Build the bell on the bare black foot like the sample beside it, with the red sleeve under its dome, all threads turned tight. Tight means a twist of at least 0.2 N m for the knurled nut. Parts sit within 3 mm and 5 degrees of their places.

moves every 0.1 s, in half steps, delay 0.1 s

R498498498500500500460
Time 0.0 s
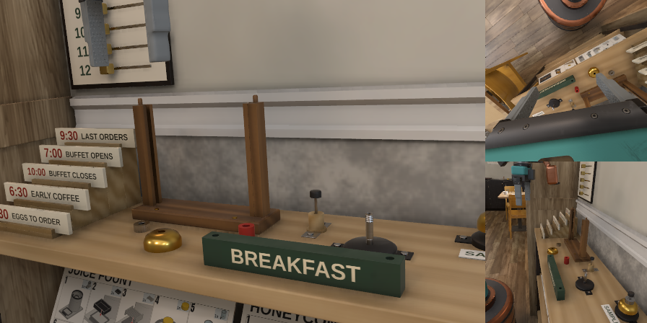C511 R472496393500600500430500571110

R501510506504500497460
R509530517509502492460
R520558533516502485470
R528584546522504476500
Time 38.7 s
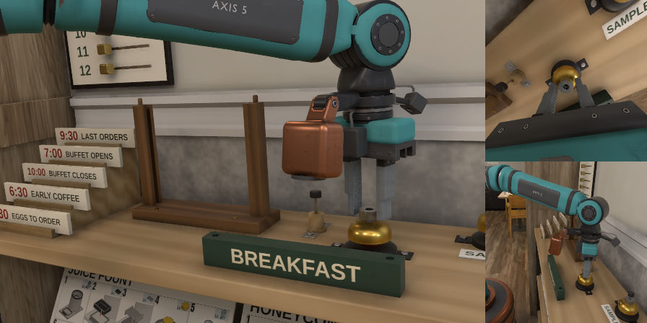C511 R543551414500600500572500430035

R496496501500346500500
R498496500500342500500
R498498500500342500500
R498498500500342498500
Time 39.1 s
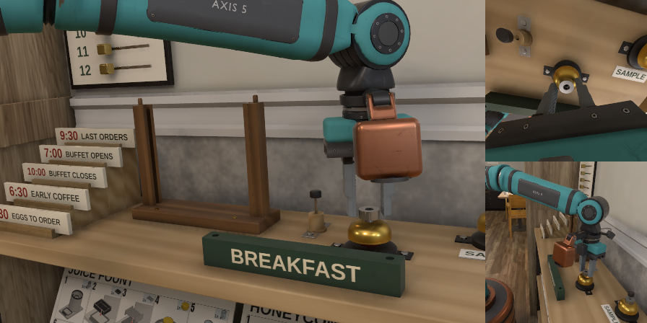C511 R543551414500600500600500503035

R496498501500342498500
R496496499500342500500
R496496499500342500500
R498496498500342500500
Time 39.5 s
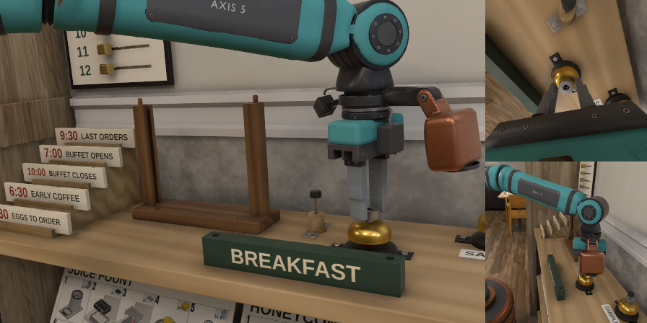C511 R543551415500600499565500576035

R498498500500342500500
R498496500500342500500
R498498500500342500500
R498496500500340500500
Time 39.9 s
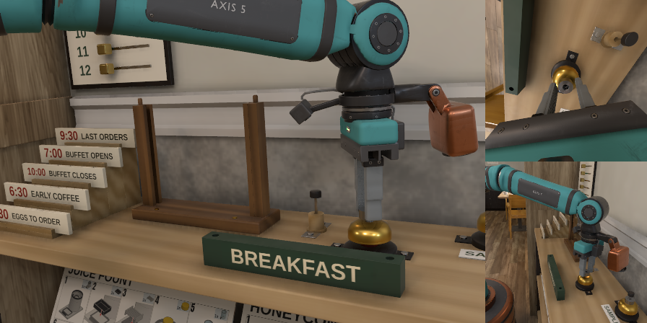C511 R543551415500600499487501599035

R498498498500340500500
R496496499500340500500
R496498499500342500500
R498496500500342502500
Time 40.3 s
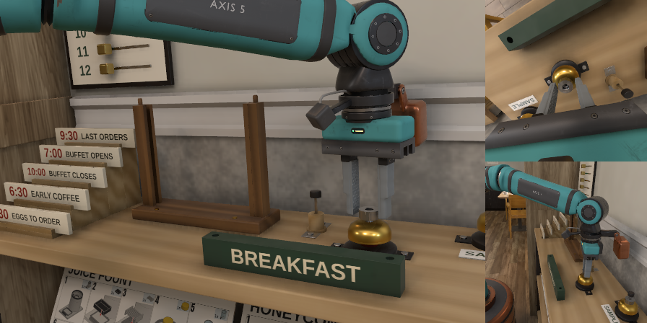C511 R543551414501600499417501556035

R498498500500342502500
R498498500500342502500
R498498500500342500500
R498496500500342500500
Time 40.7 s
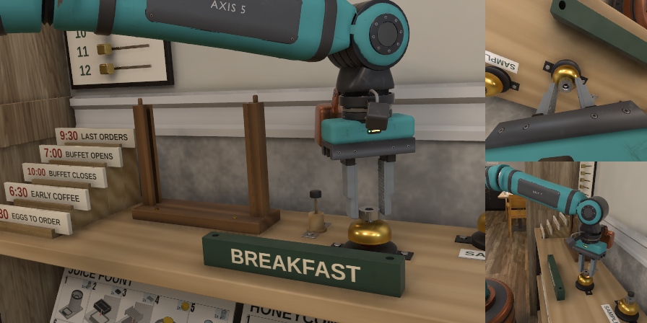C511 R543551415500600500403500477035

R498496500500342500500
R498496500498342500500
R498498498498342500500
R496496499498344500500
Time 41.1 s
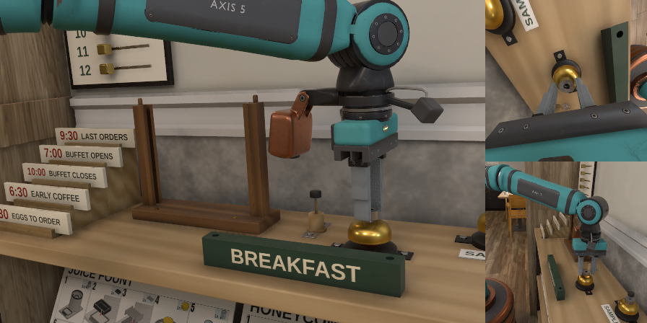C511 R543551415501600500452500412035

R496498499500378500500
R496496501500424500500
hold
hold
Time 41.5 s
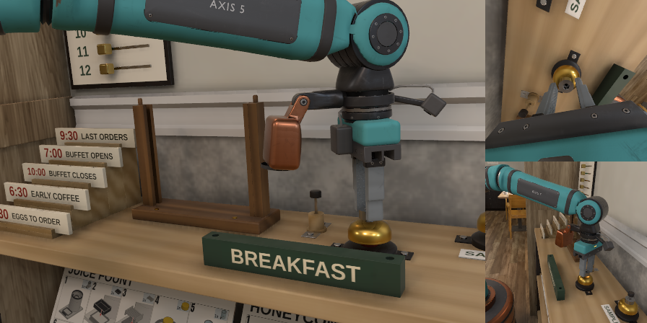C511 R542551414500600500512500401035

R498498500
hold
R498498500500504500465
R498498498500538500500
R500498498500582500500
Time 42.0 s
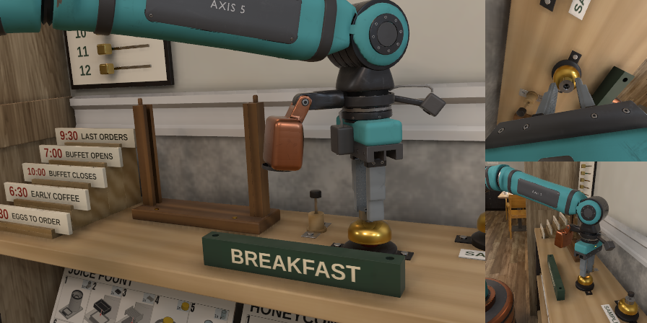C511 R543551415500600500514500401029

R500498500500624500500
R500498500500646500500
R500498500500656500500
R498498500500658500500
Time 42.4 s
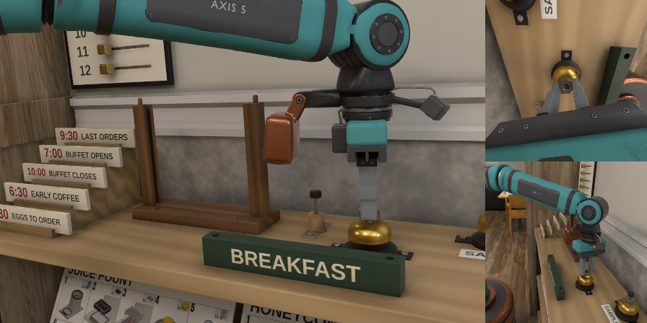C511 R543551414500600500464500407024

R498498500500658500500
R498498500500658500500
R498498500500658500500
R498498498500658500500
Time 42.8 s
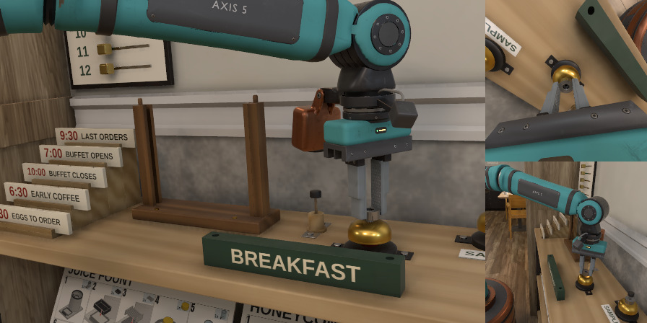C511 R543551414500600500407500464024

R498498498500658498500
R498498498500658498500
R498498498500660500500
R498498500500660500500
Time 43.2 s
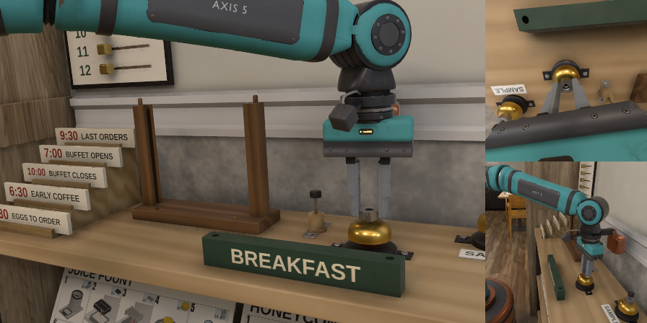C511 R543551414500600500410500544024

R498498500500660500500
R498498500500658500500
R498498500498658500500
R498498500498658500500
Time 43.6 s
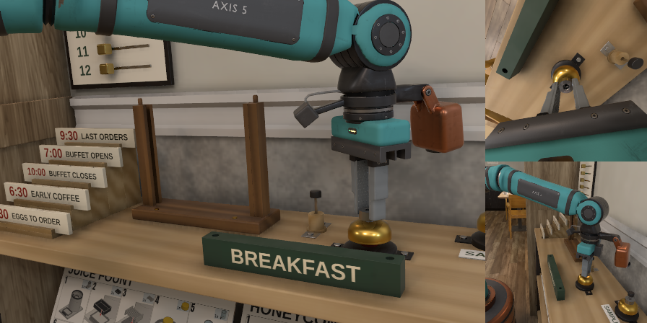C511 R543552414500600500474500596024

R498498500500658500500
R498498500500658500500
R498498500500658500500
R498498500498658500500
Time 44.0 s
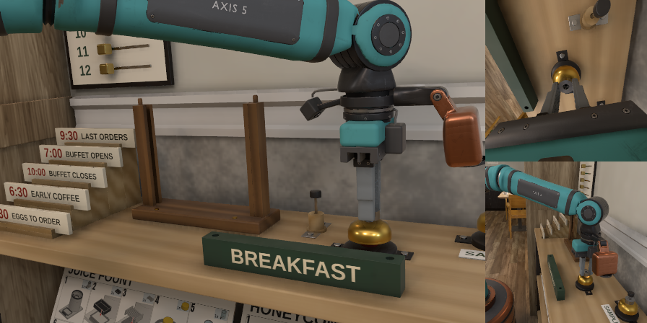C511 R543552414500600500554500584024

R498498500498658500500
R498498500500658500500
R498498500500658500500
R498498500500658500500
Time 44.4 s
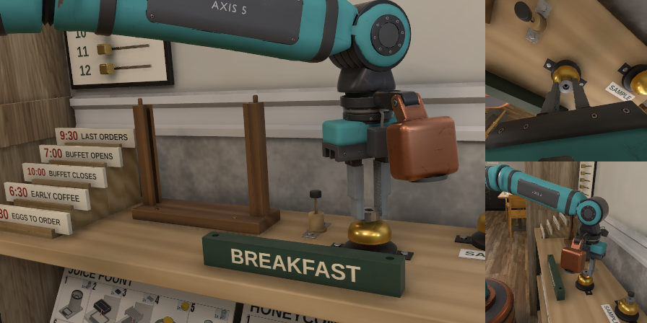C511 R543552414500600500599500517024

R498498500500658500500
R498498500500656500500
R498498500500622500500
R498498500500576500500
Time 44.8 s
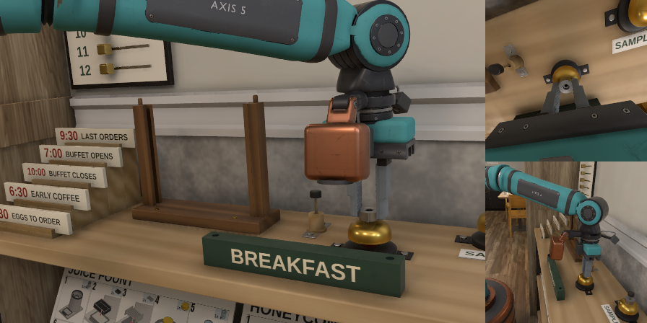C511 R543552414500600500579500438024

hold
hold
hold
hold
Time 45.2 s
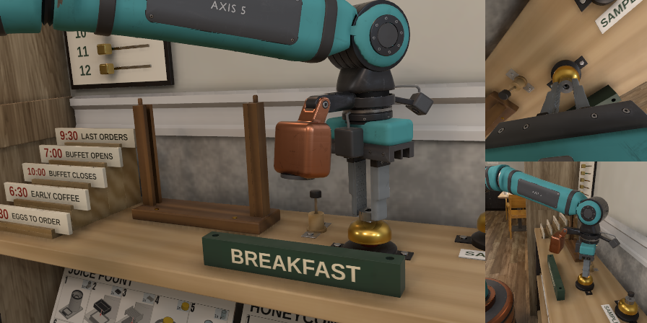C511 R543552414500600500554500416024

R498498500500454500511
R498498500500406500500
R498498500500364500500
R498496500500348500500
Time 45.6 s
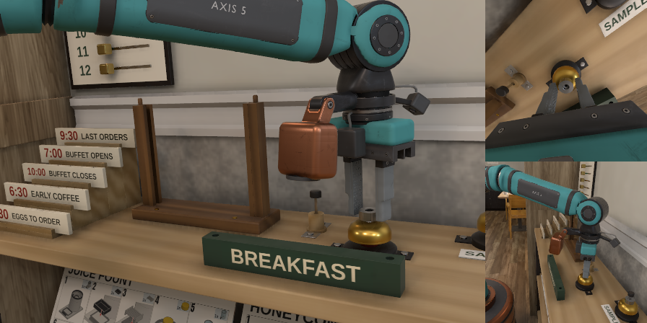C511 R543552414500600500567500426035

R498496500500344500500
R498496500500342500500
R498498500500342500500
R496498499500342500500
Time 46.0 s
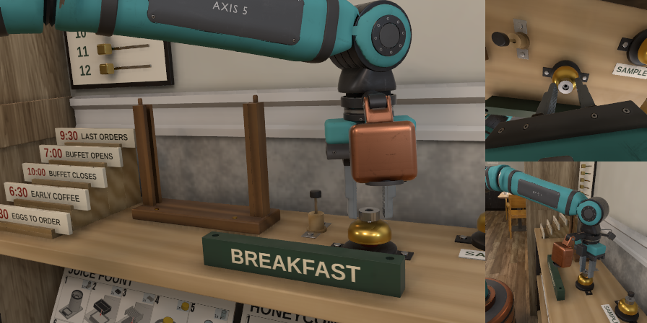C511 R543552414500600500600500497035

R496498499500342500500
R496496499500342500500
R498496500500340500500
R498496500502340500500
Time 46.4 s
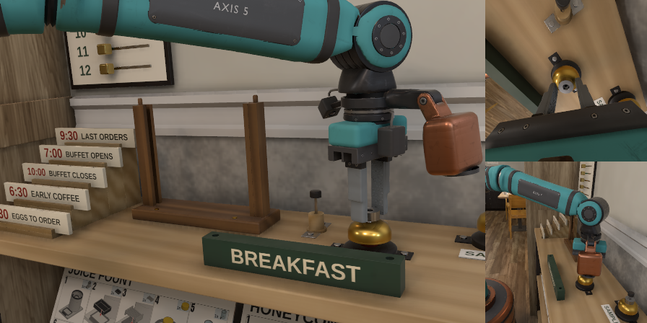C511 R543552414499600500569501572035

R498498500502340500500
R498498500502342500500
R498496500502342498500
R498496500502342500500
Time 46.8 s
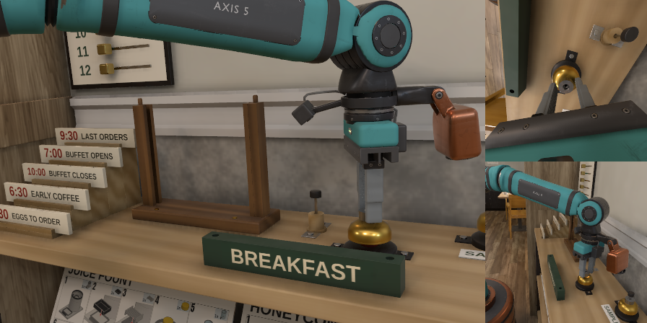C511 R543552414499600500492500600035

R498496498500342500500
R496498499500342500500
R498498498500342500500
R496496501500342500500
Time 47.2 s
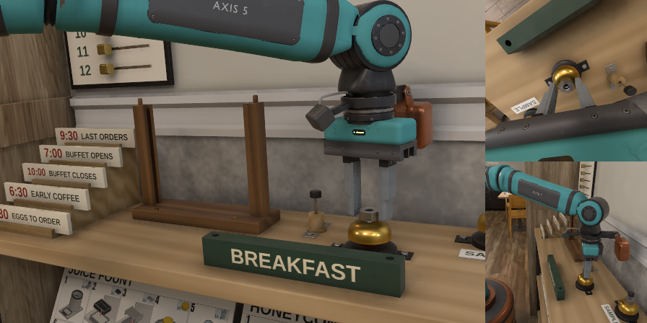C511 R543552414500600500421500561035

R498496500500342500500
R498496500500342500500
R498498500500342502500
R498498500500340502500
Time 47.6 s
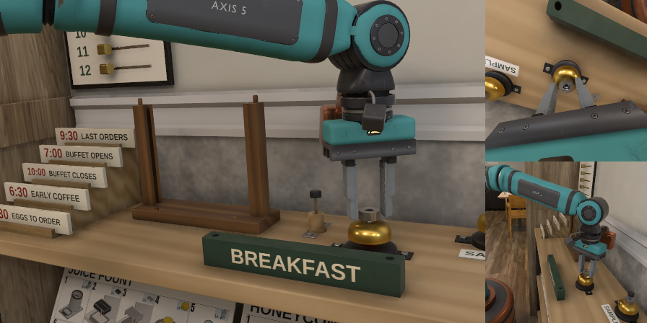C511 R543552414501600500402500482035

R498498500500340502500
R498496500500340500500
R496496499500342500500
R496496499500350500500
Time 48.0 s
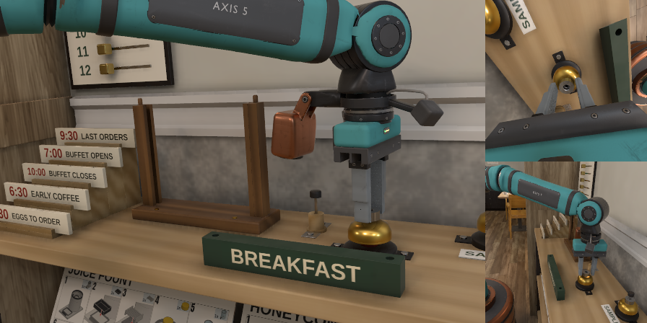C511 R543552414500600500448500415035

R496498499500388500500
R498498500
hold
hold
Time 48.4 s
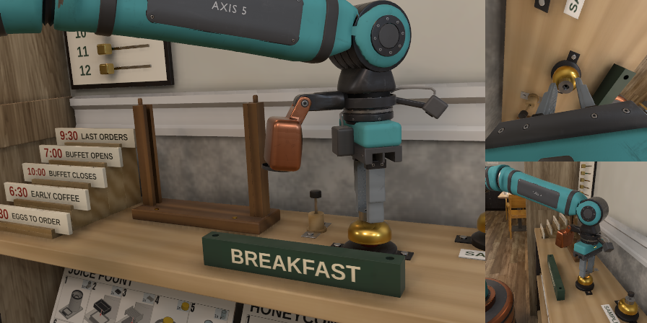C511 R543552414500600500512500401035

hold
hold
R498496500500546500465
R498496500500592500500
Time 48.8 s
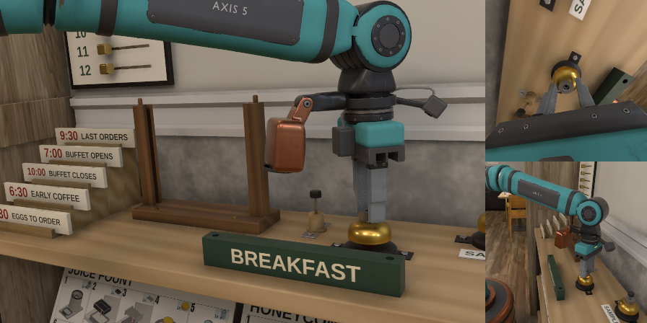C511 R543552414500600500515500401035

R498496500500634500500
R498496500500650500500
R498496500500656500500
R498496500500658500500
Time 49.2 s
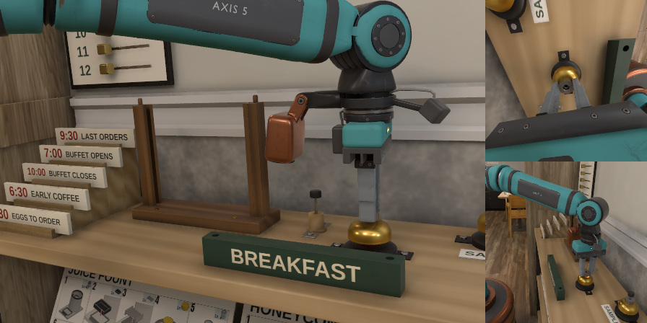C511 R543552414500600500452500412026

R498496500500658500500
R498496500500658500500
R498496500500658500500
R498498500500658500500
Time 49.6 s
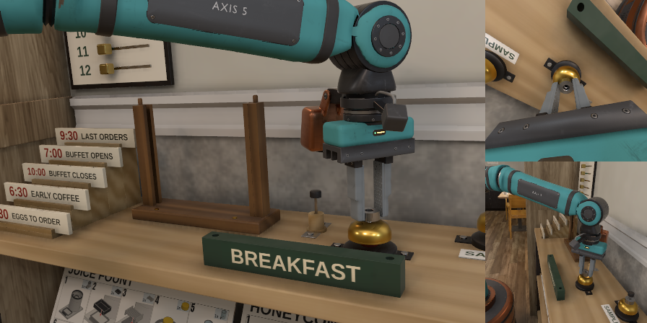C511 R543552414500600500403500477026

R498498500500658500500
R498498500500658500500
R498498500500660500500
R498498500500660500500
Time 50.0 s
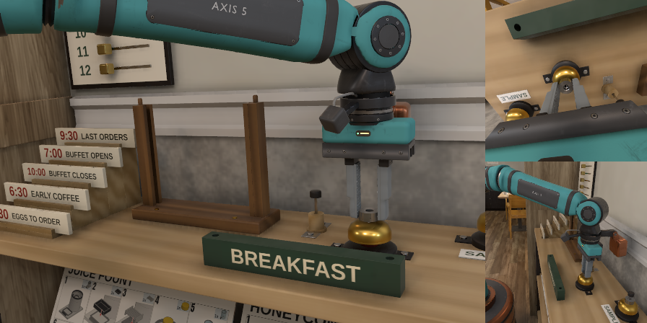C511 R543552414500600500417500556026

R498498500500660500500
R498498500500658500500
R500498500500658500500
R500498500500658500500
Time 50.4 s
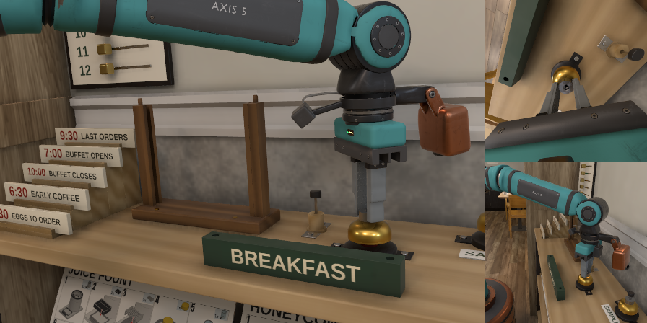C511 R543552414500600500487500599026

R500498500498658500500
R500498500498658500500
R500498500498658500500
R500498500498658500500
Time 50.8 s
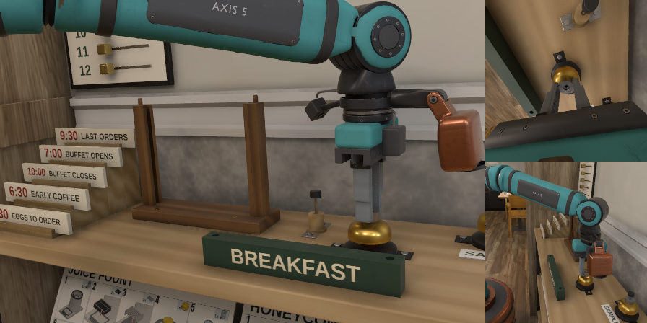C511 R543552414500600500565500576026

R500498498498658500500
R500498498498658500500
R498498498498658500500
R498496498498658500500
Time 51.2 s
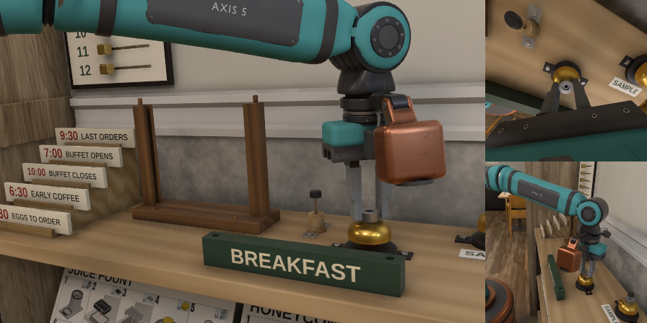C511 R543552414500600500600500503026

R498496498498660500500
R498496498500652500500
R498496498500612500500
R498496498500566500500
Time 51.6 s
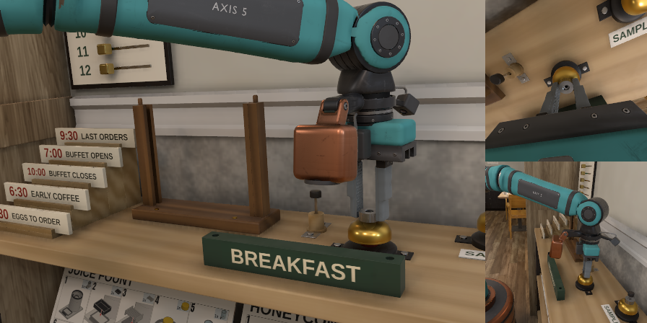C511 R543552414500600500570500429026

hold
hold
hold
hold
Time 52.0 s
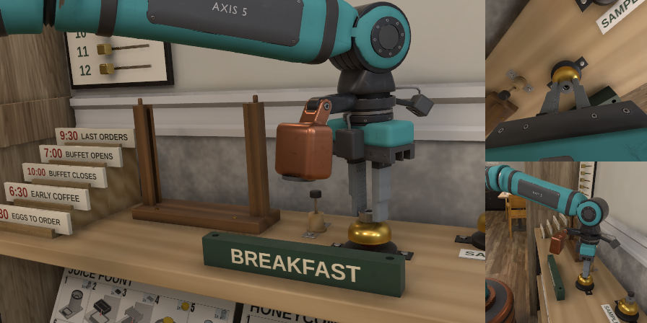C511 R543552414500600500555500417026

R498496498500454500510
R498496498500406500509
R498498500500366500500
R498498500500348500500
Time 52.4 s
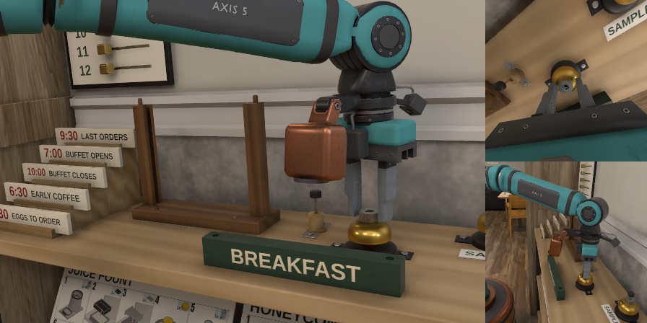C511 R543552414500600500574500433035

R496498501500344500500
R496496501500342500500
R496496501500342500500
R498496500500342498500
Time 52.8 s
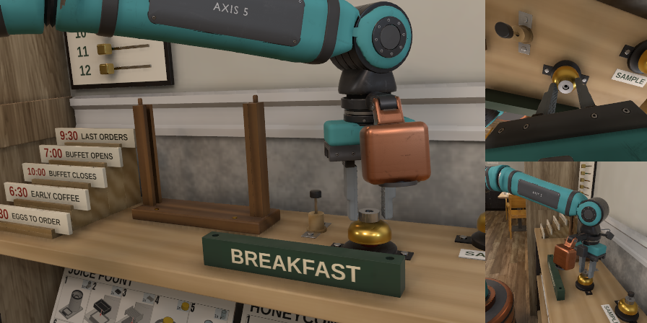C511 R543552414499600500600500509035

R498498500500342498500
R498498500500342498500
R496498499500342500500
R498496498500342500500
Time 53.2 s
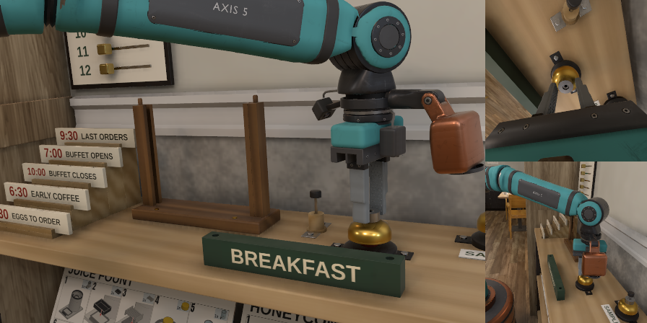C511 R543552414500600500560500580035

R498496498500342500500
R498496500502342500500
R498498500502342500500
R496498501502342500500
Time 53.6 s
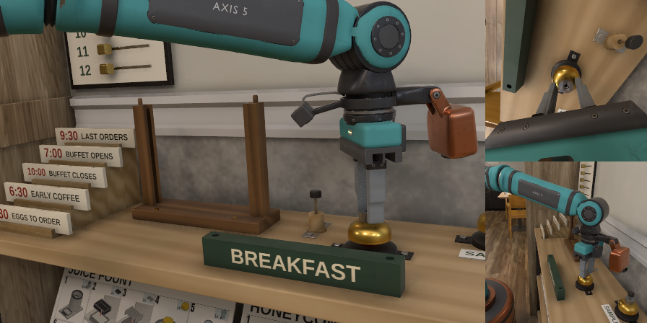C511 R543552414500600500482500598035

R498498500500342500500
R496496501500342500500
R498496500500342500500
R498496498500342500500
